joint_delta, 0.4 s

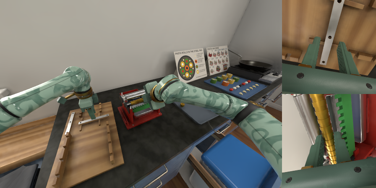R joints 80 41 -64 125 76 -102 1, 543 -122 1052, 71 20 -68, -65 -18 -74, 19. L joints 92 27 -76 81 126 -124 16, 562 153 983, 0 0 -100, 98 18 0, 32. Torso joints 296. Base. Head -12 34. Camera 170 -19 1349, 81 -18 -57, -21 -98 0

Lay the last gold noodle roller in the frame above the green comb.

R479509500508471523491481 L500500500501500500500500
